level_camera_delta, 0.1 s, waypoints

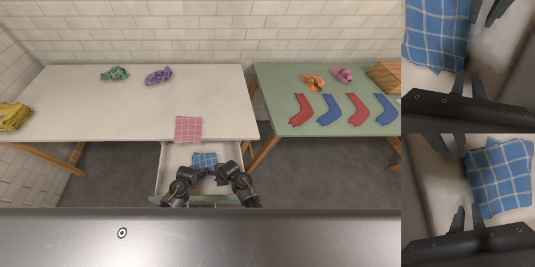R 87 855 252, -20 97 13, -11 -16 98, 17. L -28 856 238, 16 97 17, 11 16 -98, 18. Base. Head 0 57. Camera 1527, 0 84 54, 100 0 0

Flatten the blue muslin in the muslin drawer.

R501495497496502499500 L500494499496502500497 B500500500 E502500
